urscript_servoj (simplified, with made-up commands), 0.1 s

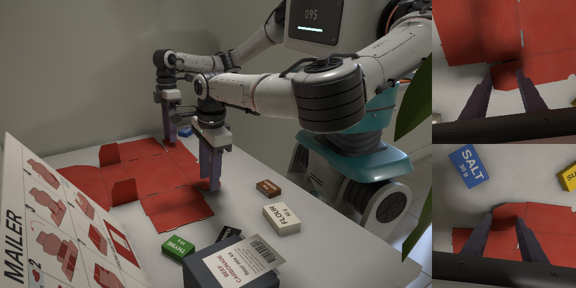R joints 33 46 -32 99 -120 98 22, 460 -291 834, 4 12 -99, -15 98 12, 46. L joints 77 21 -95 99 -104 76 -92, 415 17 834, 1 -11 -99, 15 -98 11, 46. Torso joints 383. Base. Camera 604 661 1256, -28 -86 -43, -95 32 -2
right: servoj([0.5780, 0.7959, -0.5573, 1.7356, -2.0875, 1.7190, 0.3885])
right: rq_move(163)
left: servoj([1.3395, 0.3662, -1.6663, 1.7251, -1.8068, 1.3185, -1.6081])
left: rq_move(163)
set_torso([0.383])
set_base([0.000, 0.000, 0.0000])

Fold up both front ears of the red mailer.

right: servoj([0.5399, 0.7883, -0.5282, 1.7085, -2.0835, 1.6862, 0.3462])
right: rq_move(164)
left: servoj([1.3093, 0.3948, -1.6732, 1.7350, -1.8366, 1.2662, -1.6204])
